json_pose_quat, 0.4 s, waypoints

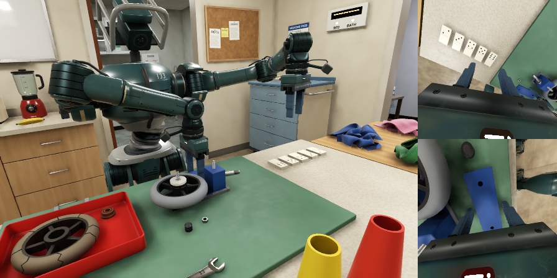R 355 65 27, -1 0 -100, -100 -1 1, 64. L 458 386 194, 1 0 -100, 27 -96 0, 53. Base. Camera 970 -215 360, -83 46 -31, 49 87 -5
{"right": {"position": [0.355, 0.065, 0.027], "rotation": [0.002, 0.711, -0.703, -0.001], "gripper": 0.064}, "left": {"position": [0.458, 0.386, 0.194], "rotation": [0.001, -0.991, -0.136, -0.005], "gripper": 0.053}, "base": [0.000, 0.000, 0.000]}

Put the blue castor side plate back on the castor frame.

{"right": {"gripper": 0.020}}
